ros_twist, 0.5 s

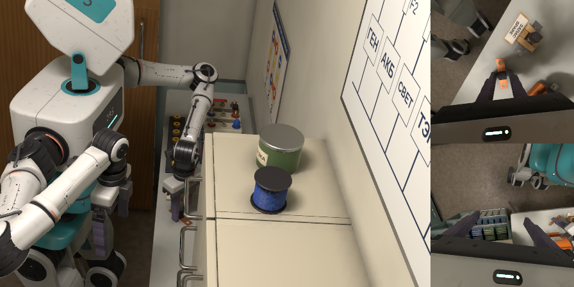R 261 -270 288, 0 0 -100, 0 100 0, 128. L 336 119 12, 0 1 -100, 53 85 0, 36. Base. Camera 626 -1148 1253, -13 80 -59, 97 22 9

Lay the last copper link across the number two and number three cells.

right_twist: {linear: {x: 0.000, y: 0.000, z: 0.000}, angular: {x: 0.00, y: 0.00, z: 0.00}}
right_gripper: {position: 0.128}
left_twist: {linear: {x: 0.000, y: 0.002, z: 0.003}, angular: {x: 0.00, y: 0.00, z: 0.00}}
left_gripper: {position: 0.000}
cmd_vel: {linear: {x: 0.000, y: 0.000}, angular: {z: 0.000}}
